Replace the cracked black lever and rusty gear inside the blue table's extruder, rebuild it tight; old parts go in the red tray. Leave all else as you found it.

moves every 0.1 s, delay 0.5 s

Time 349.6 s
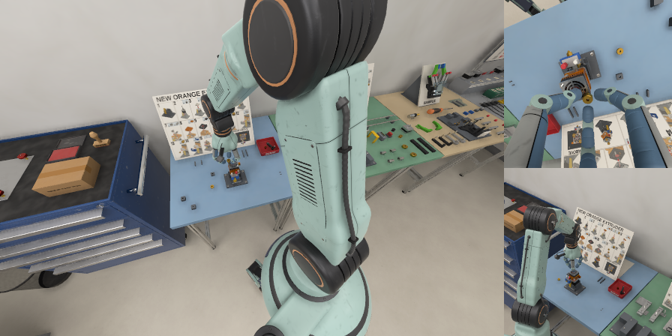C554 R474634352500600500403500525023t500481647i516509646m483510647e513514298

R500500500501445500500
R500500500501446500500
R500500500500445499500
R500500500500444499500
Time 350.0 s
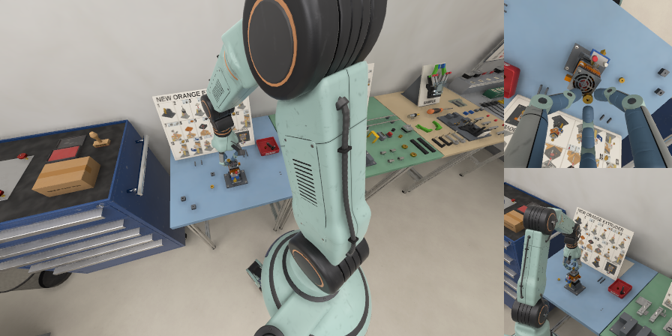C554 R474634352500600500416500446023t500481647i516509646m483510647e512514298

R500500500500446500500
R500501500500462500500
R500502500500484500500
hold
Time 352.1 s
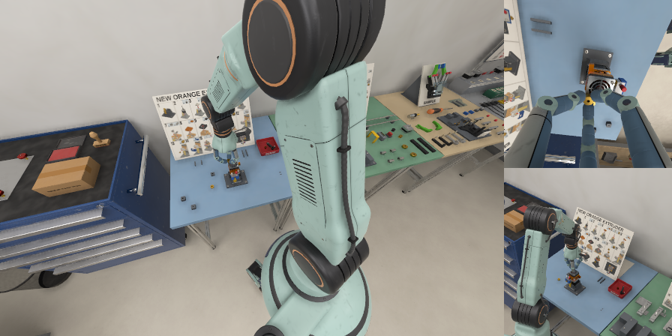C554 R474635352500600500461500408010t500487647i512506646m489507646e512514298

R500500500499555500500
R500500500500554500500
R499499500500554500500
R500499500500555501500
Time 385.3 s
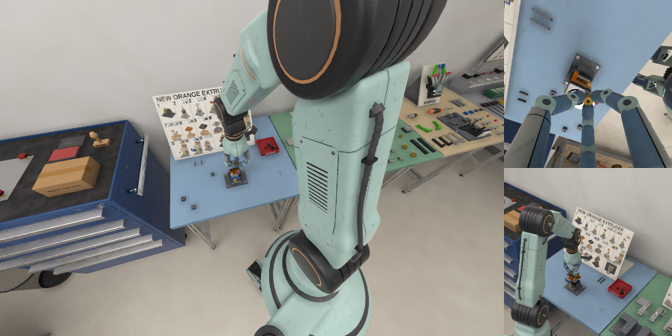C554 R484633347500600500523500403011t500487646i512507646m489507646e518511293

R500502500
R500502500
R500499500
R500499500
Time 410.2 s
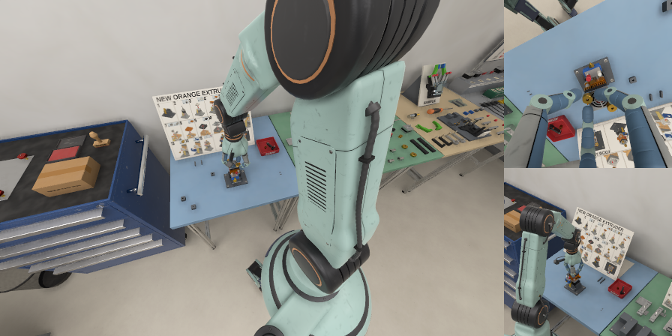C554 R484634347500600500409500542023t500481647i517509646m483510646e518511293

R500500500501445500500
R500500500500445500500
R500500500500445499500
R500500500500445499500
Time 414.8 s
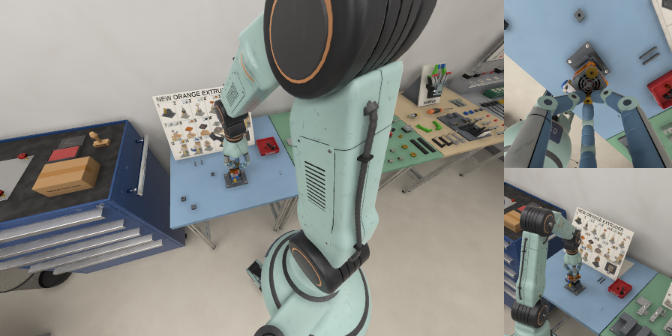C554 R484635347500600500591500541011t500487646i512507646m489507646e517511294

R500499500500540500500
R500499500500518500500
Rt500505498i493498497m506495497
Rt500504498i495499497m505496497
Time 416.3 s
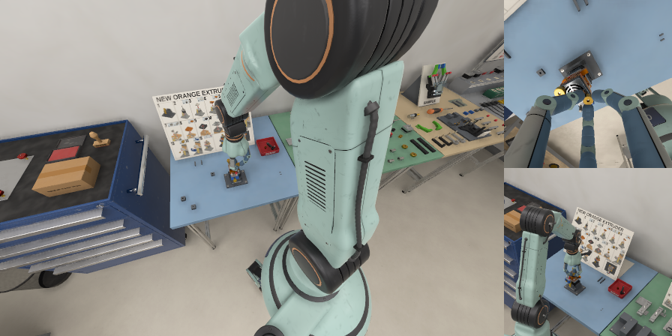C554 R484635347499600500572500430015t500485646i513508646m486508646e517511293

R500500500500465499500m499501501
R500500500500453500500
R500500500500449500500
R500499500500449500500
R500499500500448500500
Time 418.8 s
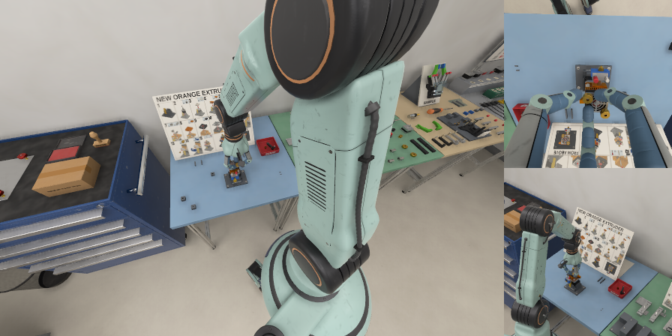C554 R484634347500600500400500504023t500481646i516510646m483510647e518511293

R500500500500448500500
R500500500501449500500
R500501500501462500500
R500502500500483499500
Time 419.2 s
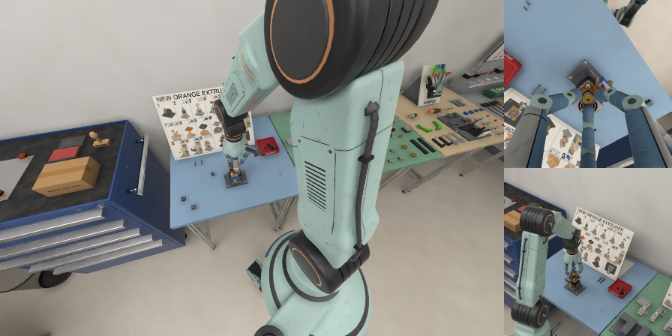C554 R484634347500600500427500432023t500481646i516510646m483510647e518511293

hold
R500500500500500500500
hold
hold
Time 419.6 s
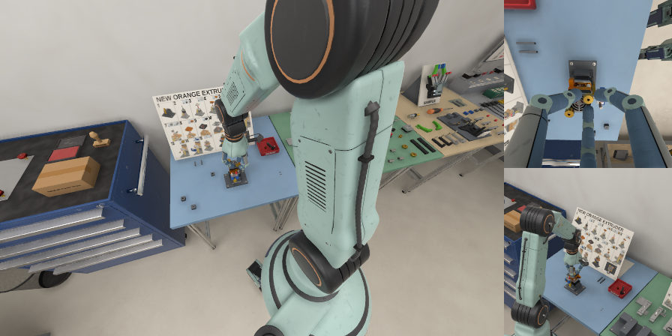C554 R484634347499600500494500400023t500481646i516510646m483510647e518511293

hold
R500501500
hold
hold
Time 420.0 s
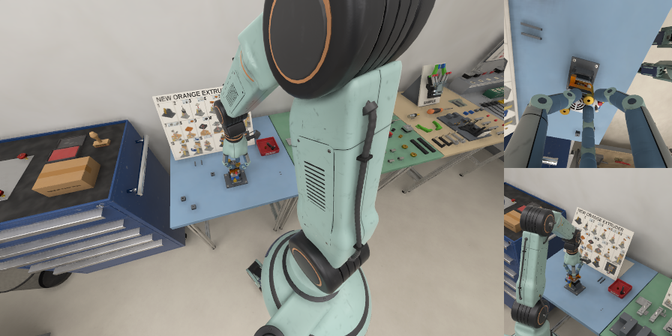C554 R484635347500600500502500400023t500481646i516510646m483510647e517511294

Rt500505500i497498501m505497500
hold
Rt500505500i497497500
Rt500501500i498498499m502498499
Rt500504498i494496497m506496497
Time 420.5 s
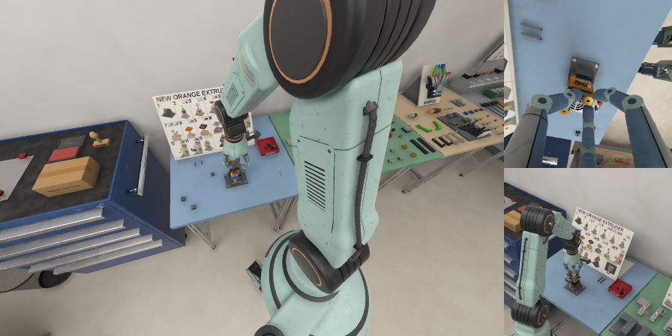C554 R484635347500600500502500400022t500481646i516510646m483510647e517511294

Rt500508496i490494494m510494494
R500500500500503500500i491495495
R500500500500521500500m509495495
R500500500500541500500
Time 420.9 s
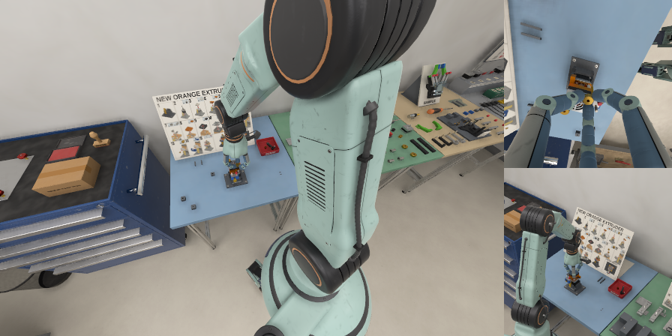C554 R484635347500600500502500400014t500486647i513508647m488507647e517511294

R500500500500550501500
R500500500500552501500m508494496
R500500500500552500500
R500500500500552500500
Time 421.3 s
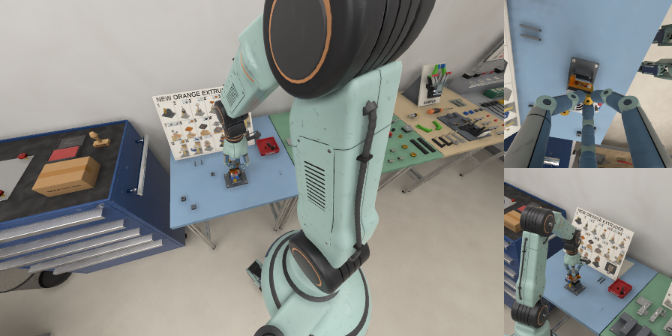C554 R484635347500600500488500401011t500487646i512506646m489507646e517511294

R500500500500551500500
R500500500500552501500
R500500500500552501500
R500500500499552501500i491497496m507493495
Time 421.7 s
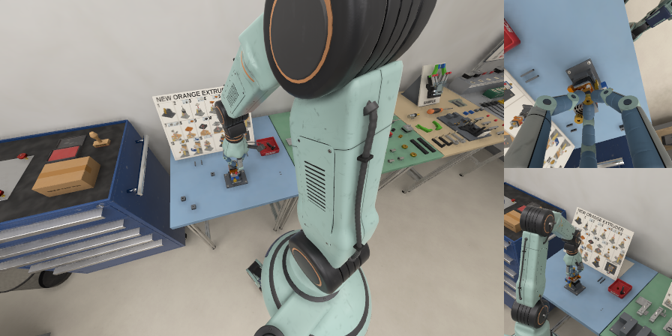C554 R484635347500600500422500438011t500487646i512506646m490507646e517511294

R500500500499551500500
R500500500500551500500
R500500500500551500500
R500499500500552501500
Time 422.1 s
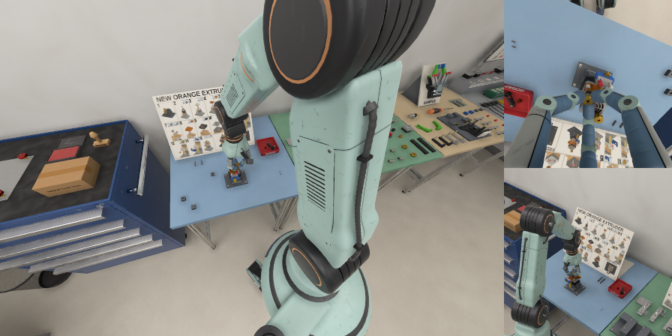C554 R484635347500600500402500521010t500487646i512506646m490507646e517511294

R500500500500551501500
R500500500500552500500
R500500500500552500500
R500500500500552500500
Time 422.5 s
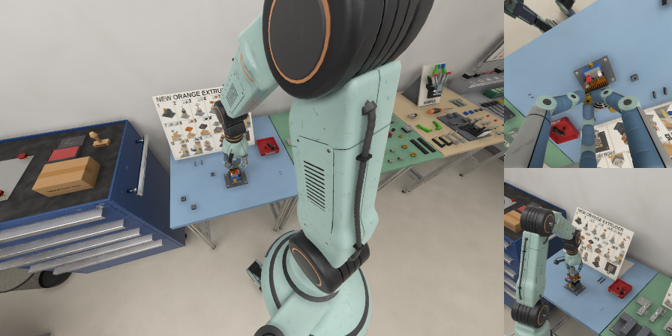C554 R484635347500600500438500578010t500487646i512507646m489507646e517511294

R500499500500551501500
R500500500500552501500
R500500500500552500500
R499500500500551500500
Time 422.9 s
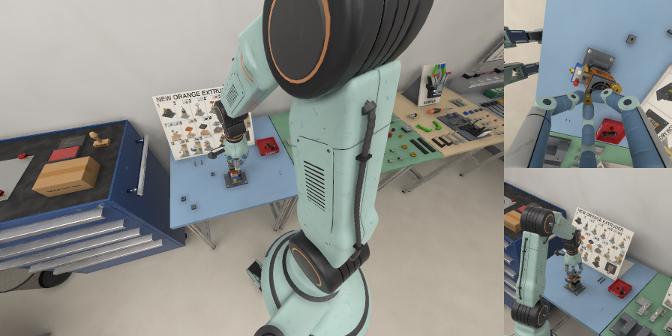C554 R484635347500600500521500598010t500487646i512507646m489507646e517511294

R499500500500552500500
R500499500500552500500i492496496m506492496
R500500500500552500500t500505498i495498498m503493497
R500500500500552501500i494498498
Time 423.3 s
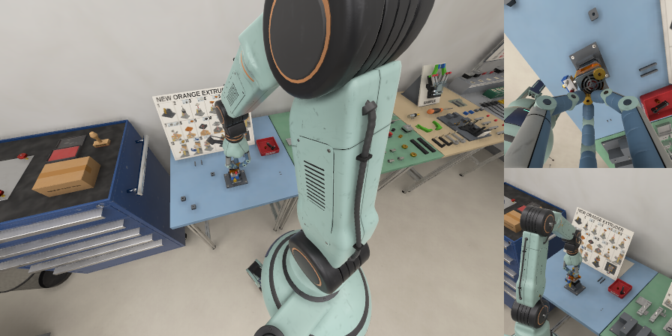C554 R484635347500600500584500555010t500487646i512507646m490507646e517511294

R500500500501552501500t500506497i492498496m505492496
R500500501500548500500t500507497i490497496m507493496
R500500500500529500500
R500500500500511500500i490499496
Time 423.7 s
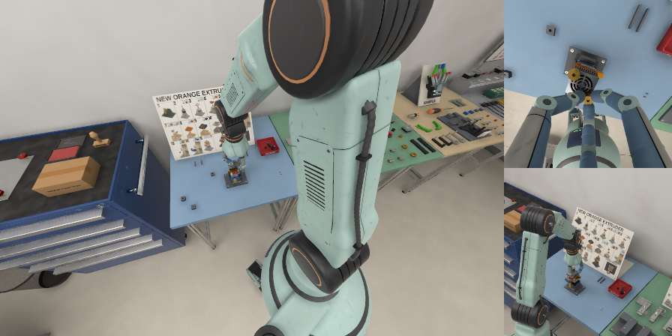C554 R484635346500600499598500479011t500487646i512506646m490507646e517511294

Ri490500496m508493495
hold
Rt500504498i493500497m506494496
Rt500501499i497500499m502498499
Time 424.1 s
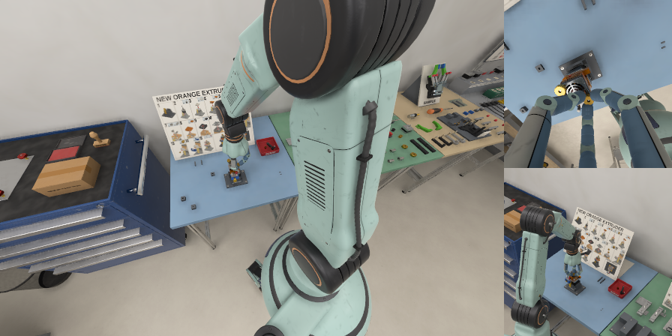C554 R484635347500600500573500431010t500488646i513504646m489506646e517511294

Rt500499500i501501500m499500500
Rt500497500i503502500m497502500
Rt500496500i504503500m496502500
hold
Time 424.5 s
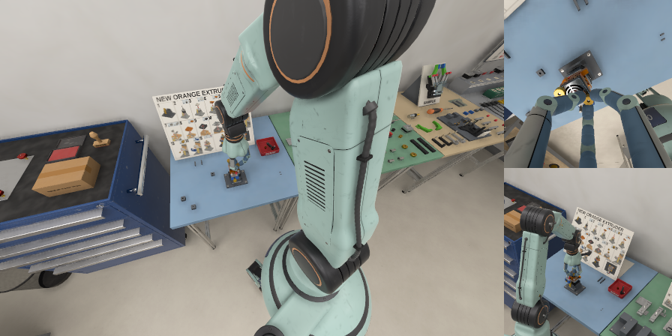C554 R484635347500600500572500430011t500487646i513504646m488507646e517511294

Rt500497500i502502500m497501500
Ri500502500m498501500
R500500500500498500500t500498500i500502500
R500499500500485500500
R500499500500472500500i500501500
R500499500500467499500i500501500
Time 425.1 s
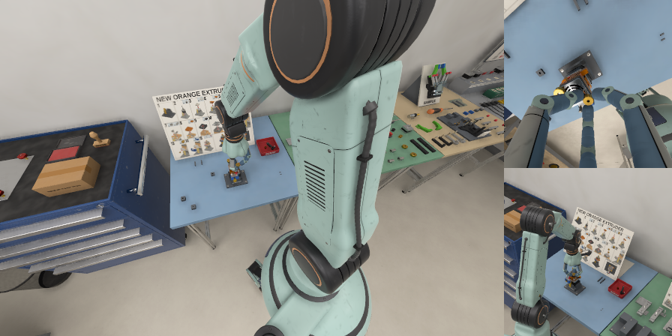C554 R484635347500600500571500430020t500483646i517507646m485509646e517511294

R500500500500466499500
R500500500500466500500
R500499500500466500500
R500499500500466500500
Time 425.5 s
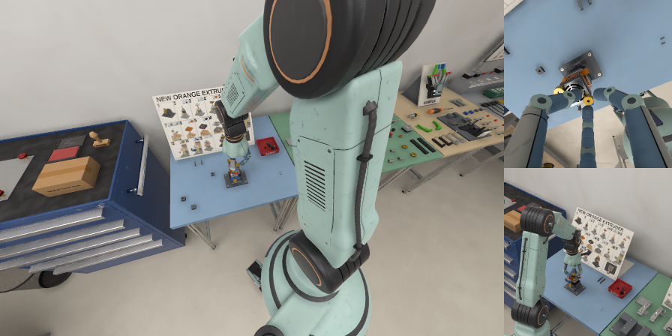C554 R484635347500600500585500447022t500481646i517509646m483509646e517511294

R500500500500466500500
R500500500500466500500
R500500500500466500500
R500500500500466500500
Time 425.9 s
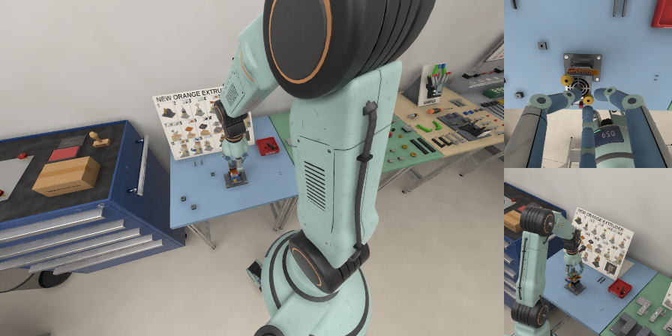C554 R484635347500600500600500497023t500481646i517509646m483509646e517511293

R501500500500468500500
R501501500500481500500
R500502500500493500500
hold
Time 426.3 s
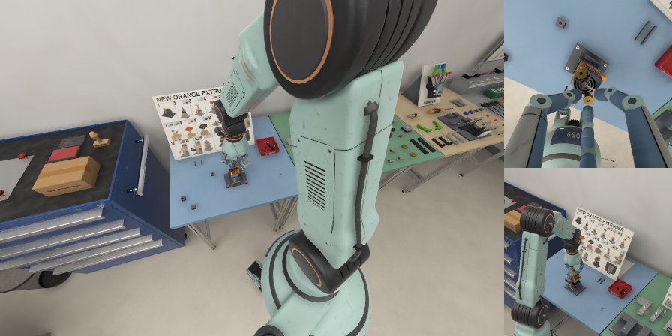C554 R484634347500600500588500547023t500481646i517509646m483509646e517511293

hold
hold
hold
hold
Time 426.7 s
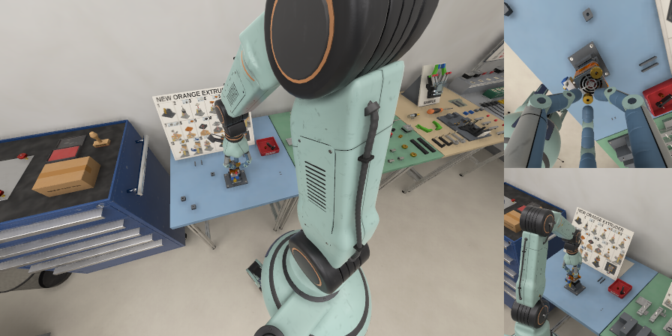C554 R484635347500600500570500571023t500481646i517509646m483509646e517511294

hold
Rt500503500i496498500m504498500
hold
Rt500503500m504498500
Rt500503501i496498500m504498500
Rt500503501i496498500m504498500
Rt500504500
Rt500501499i498499499m502499499
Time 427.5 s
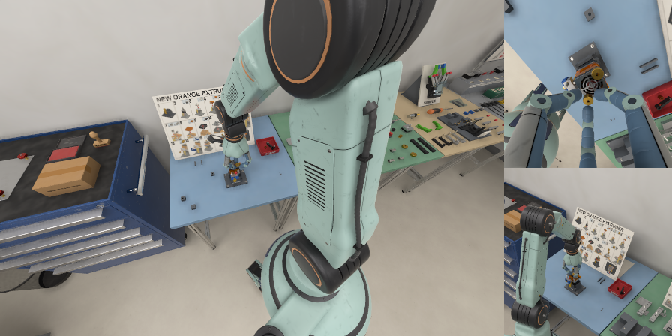C554 R484635347500600500570500572020t500482646i516509646m485509647e517511294

R500500500t500504497i493496496m507496496
Rt500507496i489494493m511494493
Rt500508496i488493493m512493493
R500499500500512500500i489494494
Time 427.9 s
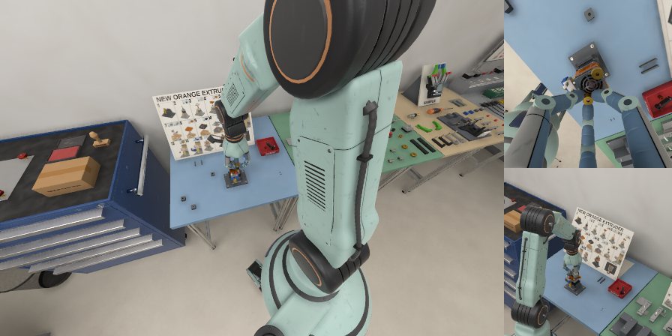C554 R484635347500600500570500572013t500486647i512507647m488507647e517511294

R500499500500533500500
R500499500500547500500m510494494
R500500500500550500500m509492494
R499500500500551500500i488497494m508491494
R500499500500552500500i487498494m507490495
R500499500500552501500i487500494m507489494
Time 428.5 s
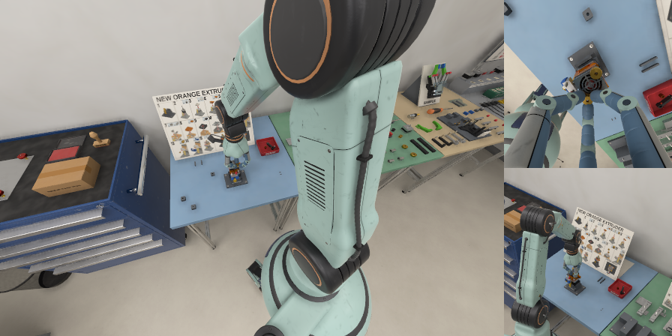C554 R484635347500600500585500553010t500486646i512505646m490507646e517511294

R500500500500552501500i487502495m507488494
R500500500500540500500i487503495m506486494
R500499500500519500500
R500499500500505500500i487504495m506485494
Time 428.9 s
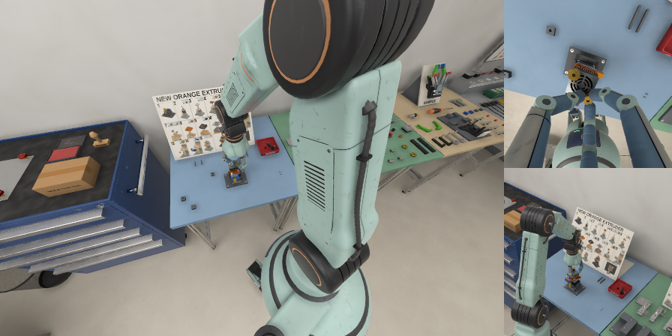C554 R484635347500600500599500489010t500487646i512502646m491509646e517511294

Ri486505495
hold
Rt500503499i494500498m504494497
R499500500t500501500i501497500m501501500
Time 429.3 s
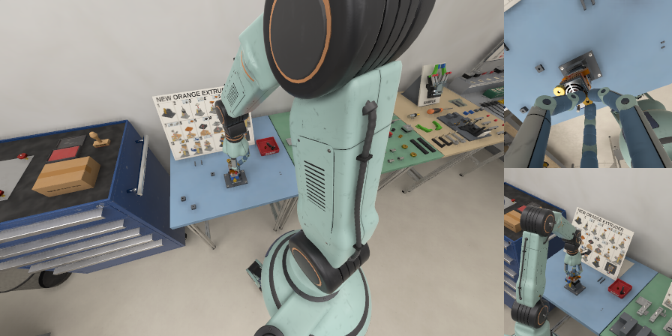C554 R484635347500600500573500431010t500487646i512502645m491509646e517511294

Rt500499500i505495500m499503500
Rt500497499i505499500m496503500
Ri504498499
hold
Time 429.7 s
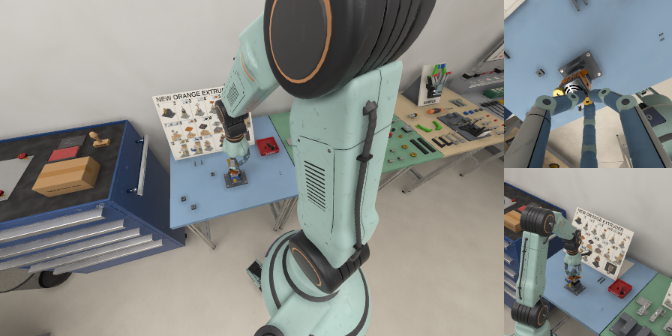C554 R484635347500600500571500430010t500486646i508508645m490508646e517511294

Rt500499500
Ri501501500m498500500
R500498499t500499501i501503501m498499500
R500494499i501504501m498499500
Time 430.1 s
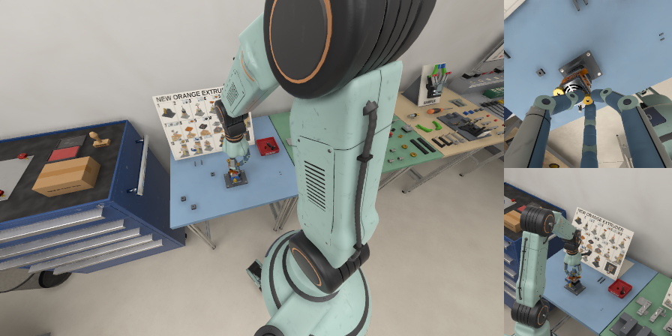C554 R484635347500600500571500430015t500484646i514506646m488511646e517511294

R501490500t500499501m498499500
R501487501
R500488500i500502500m499499500
hold
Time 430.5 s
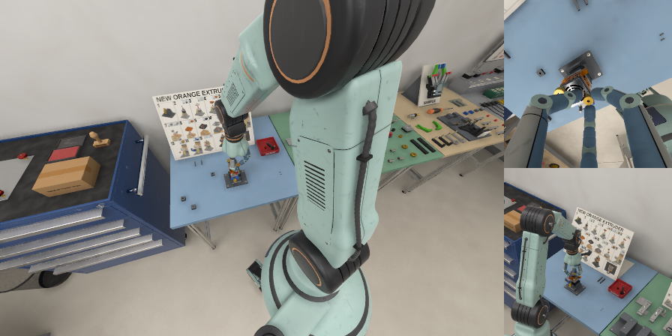C554 R484635347500600500571500430019t500482646i516505645m486511646e517511293

hold
hold
hold
R500490500500496500500t500488500i511506500m490506500
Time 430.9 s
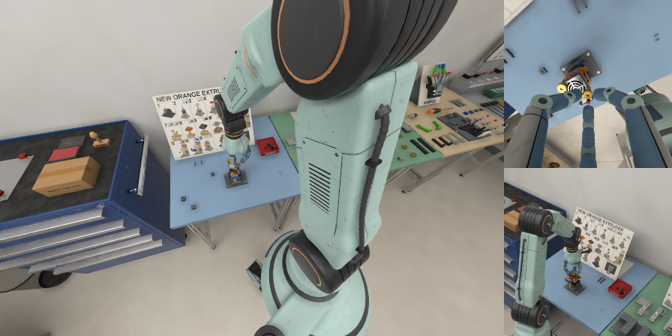C554 R484629347500600500571500430022t500481647i516509646m484510646e519510291

R500481499500490500500t500476500i521512500m479512500
R500484498500478500500t500466500i530517500m470517500
R499491497500466499500t500471500i527515500m473515500
R499494497500459499500
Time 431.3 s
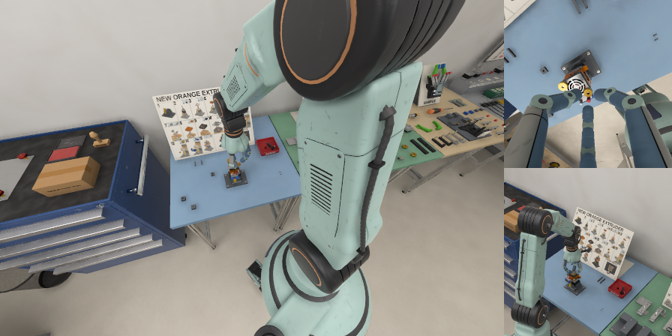C554 R484629347500600500571500430022t500481647i516510646m484509646e519510291

R499494497500456500500
R500494496500454500500i503502500
R500494496500454500500m499501500
R499494496500455500500
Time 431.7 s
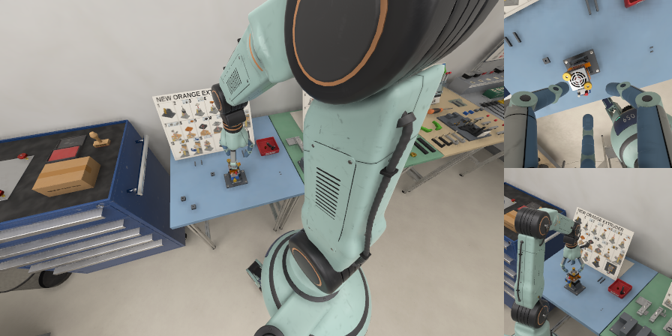C554 R483623346500600500593500463089t500446647i545526647m455526647e521508287

R499494497500455500500
R499494497500455499500
R499494496500455499500
R499494496500455500500
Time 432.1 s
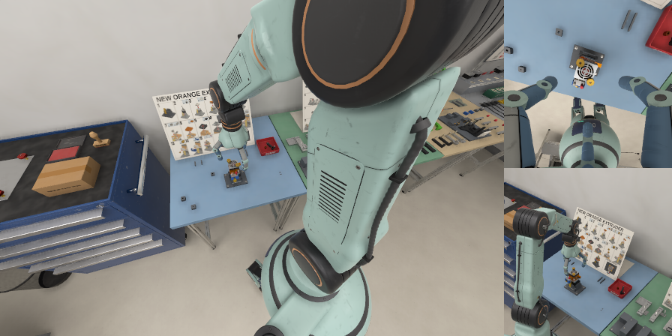C554 R483620344500600500595500531100t500442647i550529647m450529647e523507285

R500494496500455500500
R500494497500455500500
R499495497500455499500
R499495497500455499500
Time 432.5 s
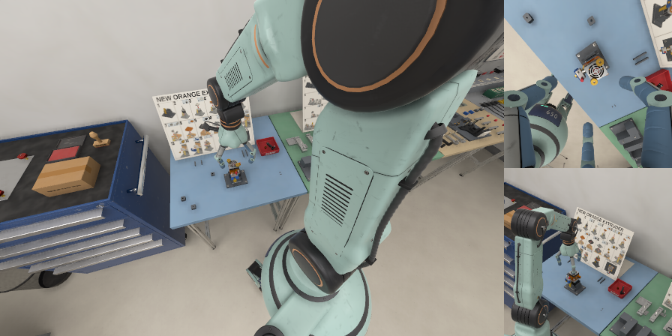C554 R483617342500600500553500585100t500442647i550529647m450529647e524507282

R499494496500455500500
R499494496499455500500
R500494496500455499500
R499494497500455499500
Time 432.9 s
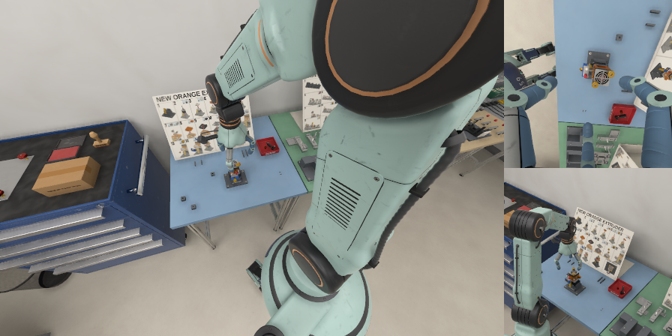C554 R483615341500600500487500599100t500442647i550529647m450529647e525506280

R499494497500457500500
R499495497500464500500
R500497498500473500500
R500498499500486500500
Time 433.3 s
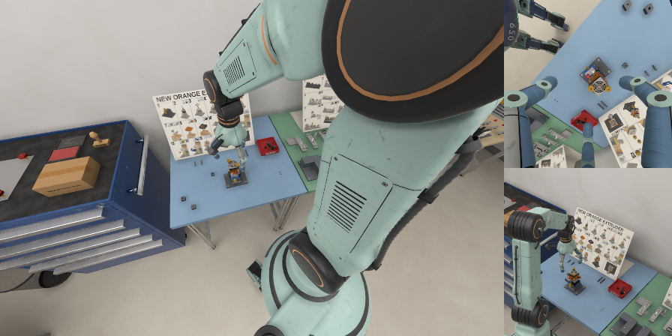C554 R482613339500600500433500574100t500442647i550529647m450529647e527505278

hold
R500500500
hold
hold
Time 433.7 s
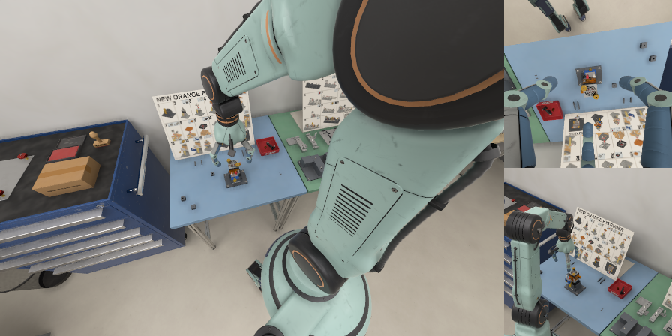C554 R482610338500600500403500526100t500442647i550529647m450529647e528505277

hold
hold
hold
hold
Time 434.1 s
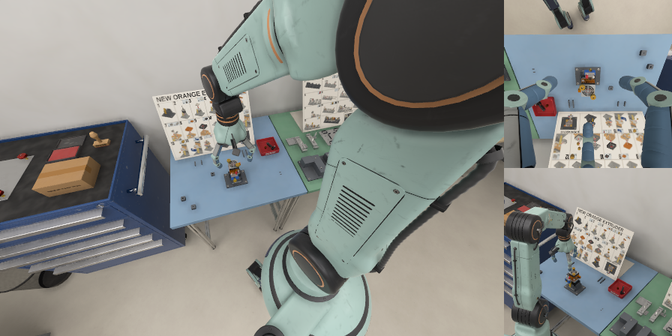C554 R482610338500600500403500525100t500442647i550529647m450529647e528505276

hold
hold
hold
hold
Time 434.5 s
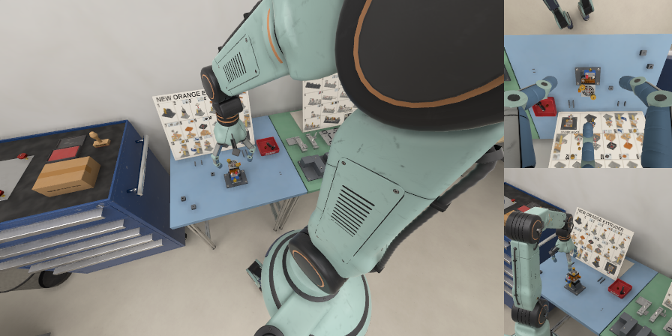C554 R482610338500600500403500525100t500442647i550529647m450529647e528505276

hold
hold
hold
hold
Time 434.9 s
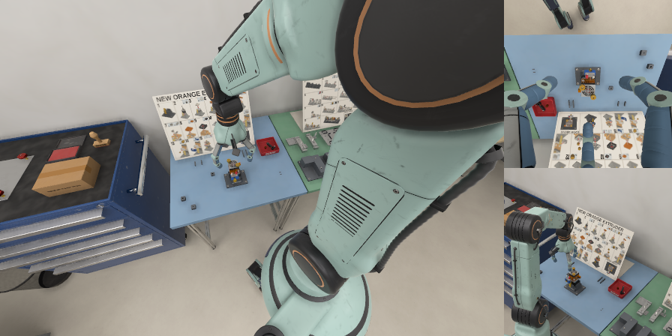C554 R482610338500600500403500525100t500442647i550529647m450529647e528505277

done
